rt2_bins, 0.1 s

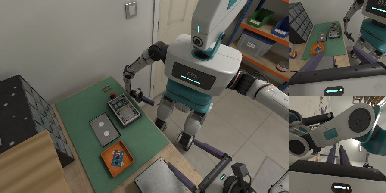R 61 -242 631, 0 100 0, 0 0 100, 16. L 481 115 1099, -29 -76 -58, -94 35 0, 128. Base. Camera 680 64 1648, -51 -32 -80, -53 85 0

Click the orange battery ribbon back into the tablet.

0 128 131 128 128 128 128 237 128 128 128 128 128 128 0 128 128 128
